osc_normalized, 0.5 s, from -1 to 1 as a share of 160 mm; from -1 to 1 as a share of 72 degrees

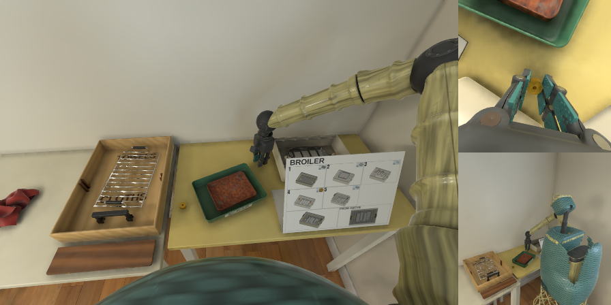R 741 -198 45, -1 0 -100, 91 43 -1, 24. Base. Head -4 47. Camera 131 -6 766, 68 -5 -73, -7 -100 0

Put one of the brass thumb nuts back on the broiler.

[0.011, -0.333, 0.494, 0.002, 0.000, 0.122, 0.65, 0.000, 0.000, 0.000, 0.000, 0.000]
